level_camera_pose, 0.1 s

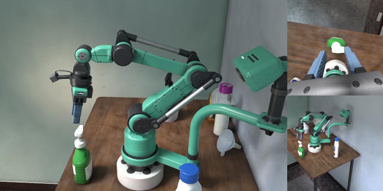R -189 415 720, -21 98 -5, -26 -1 96, 36. Camera 636, 0 44 90, 100 0 0
R453604430479598495474499596036

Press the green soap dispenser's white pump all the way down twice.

R453597430474596495474498596067
